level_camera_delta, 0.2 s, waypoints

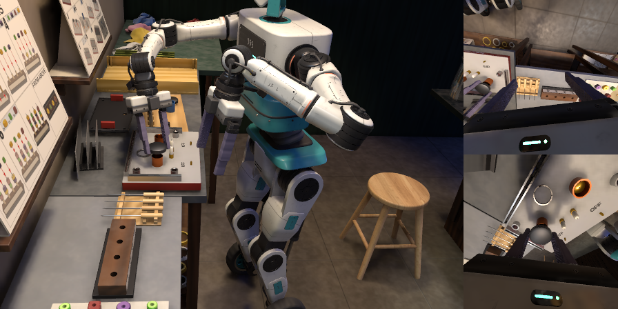R -185 707 1215, 19 94 -28, 82 0 57, 57. L -16 594 992, -20 98 -8, 37 0 -93, 128. Base. Camera 806, 3 51 86, 100 -7 0

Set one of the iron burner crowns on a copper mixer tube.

R501500501500500500490 L500500500 B500500500
